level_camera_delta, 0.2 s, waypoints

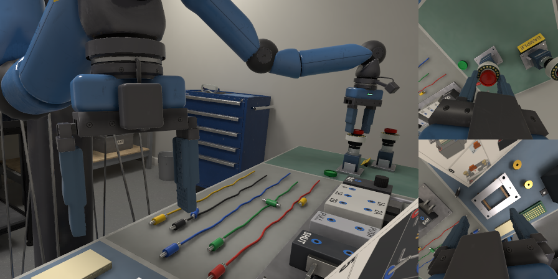R -61 130 275, 10 99 -10, -88 4 -48, 94. L 466 134 929, -1 100 0, 98 1 21, 46. Base. Camera 273, 1 21 98, 100 -7 0

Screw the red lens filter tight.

R500500500 L500500500501443499500 B500500500
